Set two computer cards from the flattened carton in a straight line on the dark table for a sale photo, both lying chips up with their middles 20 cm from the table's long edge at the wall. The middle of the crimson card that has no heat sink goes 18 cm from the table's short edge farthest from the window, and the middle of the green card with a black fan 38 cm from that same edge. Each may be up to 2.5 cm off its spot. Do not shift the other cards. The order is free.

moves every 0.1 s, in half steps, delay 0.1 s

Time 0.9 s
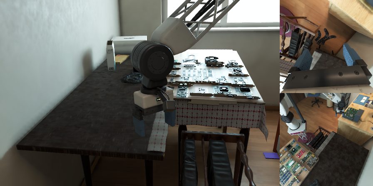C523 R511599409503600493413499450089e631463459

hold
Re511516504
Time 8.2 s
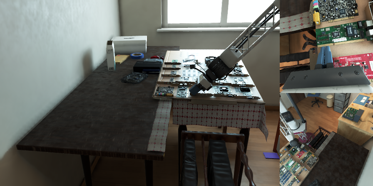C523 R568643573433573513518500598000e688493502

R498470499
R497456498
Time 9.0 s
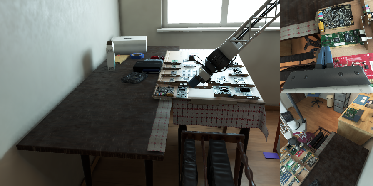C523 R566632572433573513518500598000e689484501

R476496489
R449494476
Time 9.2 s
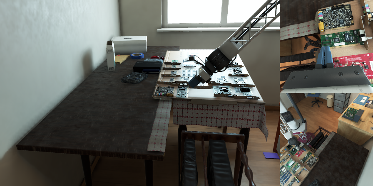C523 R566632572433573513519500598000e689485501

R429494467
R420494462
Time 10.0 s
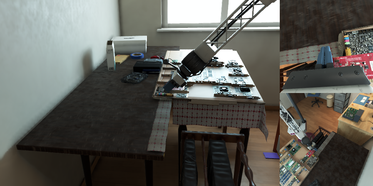C523 R529630555433573513519500598000e668485504

R404502455
R402502454
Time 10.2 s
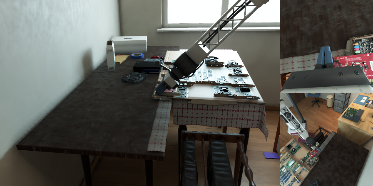C523 R518630550433573513519500598000e661486505

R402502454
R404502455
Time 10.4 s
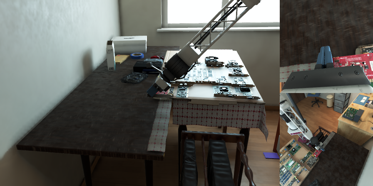C523 R508631545433573513519500598000e652487505

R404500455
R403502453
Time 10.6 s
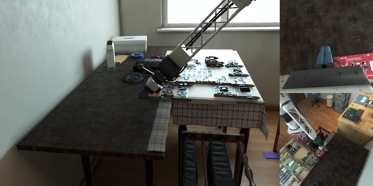C523 R497631540433573513519500598000e644488504

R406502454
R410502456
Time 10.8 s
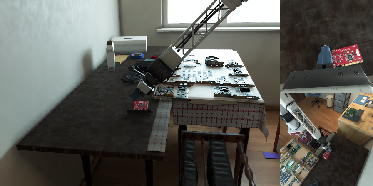C523 R490631536433573513519500598000e635488504

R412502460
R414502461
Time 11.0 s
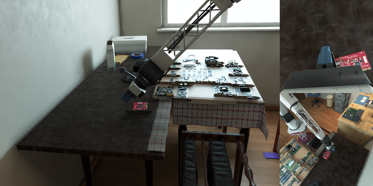C523 R477631530433573513519500598000e626489503

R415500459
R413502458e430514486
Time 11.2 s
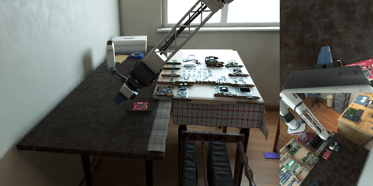C523 R468632526433573513518500598000e617489502

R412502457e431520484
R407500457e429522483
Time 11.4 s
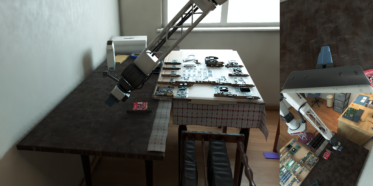C523 R459632521433573513519500598000e609490501

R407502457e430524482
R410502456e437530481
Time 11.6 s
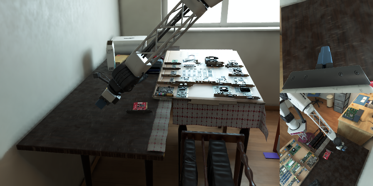C523 R451632518433573513519500598000e602492499

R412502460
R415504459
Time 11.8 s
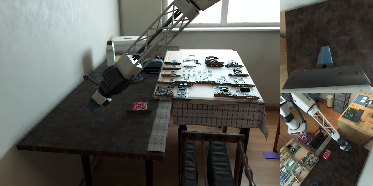C523 R439632512433573513519500598000e594495497

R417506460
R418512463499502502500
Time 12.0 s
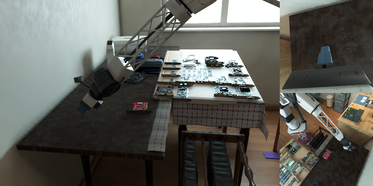C523 R430633508433573513518500598000e587498495

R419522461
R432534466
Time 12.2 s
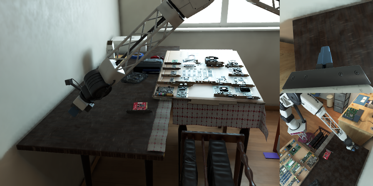C523 R421635504433573513519500598000e581502493

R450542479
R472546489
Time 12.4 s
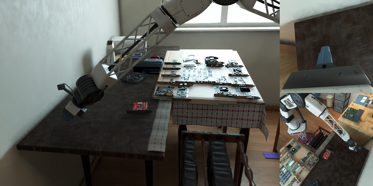C523 R416637501433573513519500598000e575508491

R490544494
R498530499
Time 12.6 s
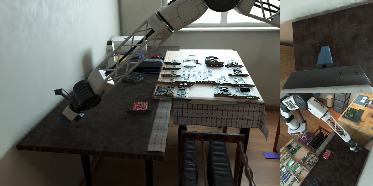C523 R412643500433573513519500598000e571513490

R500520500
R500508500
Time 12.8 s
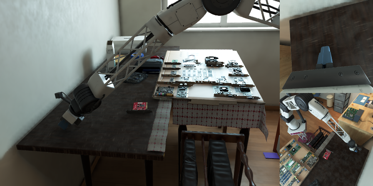C523 R412646499433573513519500598000e571515490

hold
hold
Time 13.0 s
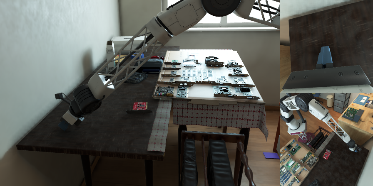C523 R412647499433573513519500598000e570516490

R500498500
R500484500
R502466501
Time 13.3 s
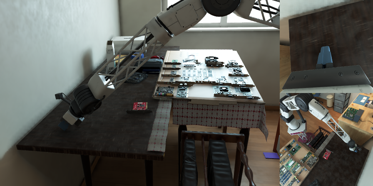C523 R412647499433573513519500598000e570516490

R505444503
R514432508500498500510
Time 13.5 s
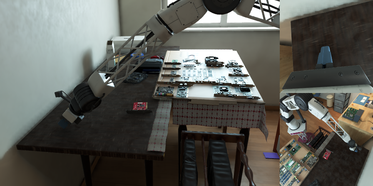C523 R412644500433573513519500598000e571514490

R545436523500496500507
R575452538500496500510
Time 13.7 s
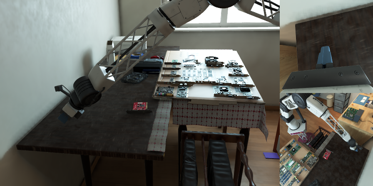C523 R413639500433573513519500598000e574508491

R593472547500496500500
R598492550500496500504
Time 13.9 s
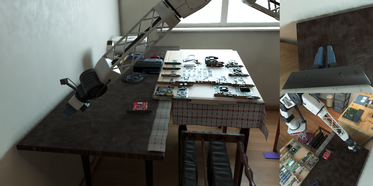C523 R419632503432573512517500598010e580500493

R592502545500496500500e560466524
R581502540501496503500e556474522
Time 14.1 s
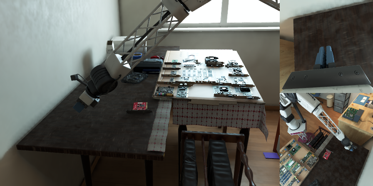C523 R432630509432573511516500599013e587495496

R575504538499496502505e556482520
R585506541500494500500
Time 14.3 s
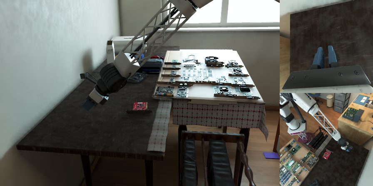C523 R438630513432572510515500599014e592492497

R584502542500494500500
R580504538500494500504e564490517
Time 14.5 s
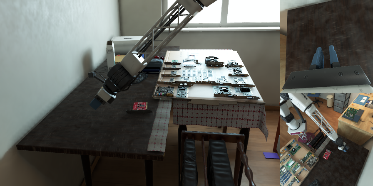C523 R448630518431572508512500599019e599491500

R587504544502494501500e567486519
R596506549
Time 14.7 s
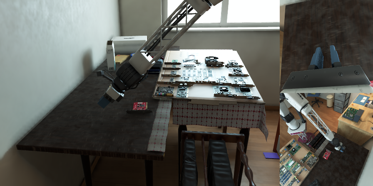C523 R457631522431572507510500599023e607490502

R598506550499496502500
R595508546499494502500
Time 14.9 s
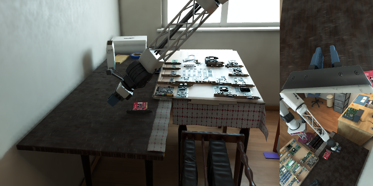C523 R464631526430571506508500600023e615489504

R584508542
R567506533500498500500
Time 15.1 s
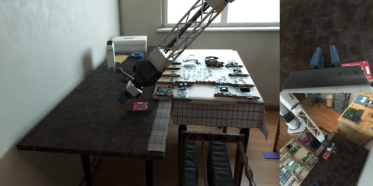C523 R477632532429571504506500600023e622488506

R548504525500498500500
R529504514
